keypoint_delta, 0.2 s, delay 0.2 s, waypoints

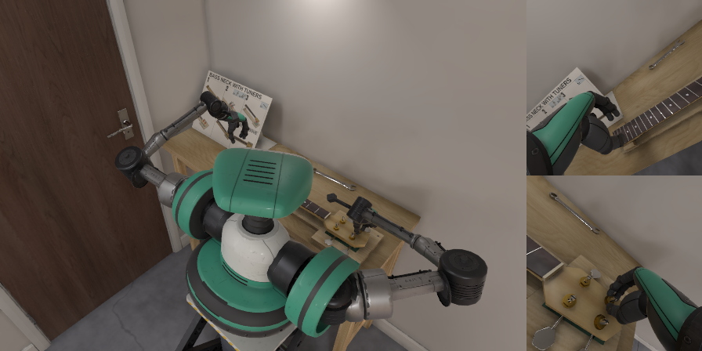R 335 968 832, -1 100 0, 62 0 79, 10, tips 14 35 124, 24 60 125, 6 60 126, -10 43 56, -22 42 51. L -100 809 1164, -1 100 -1, -68 -1 -73, 33, tips 15 -23 124, 23 -71 125, 6 -71 125, -10 -40 66, -21 -39 60. Base. Camera 1890, 0 65 76, 100 0 0

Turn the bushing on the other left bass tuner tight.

R499502501497499526500500476t506513496i499492497m500491496r500499500l501499501 L500500501496500496503500502t500501500i500500499m500500500r500500500l500500500 B500501500
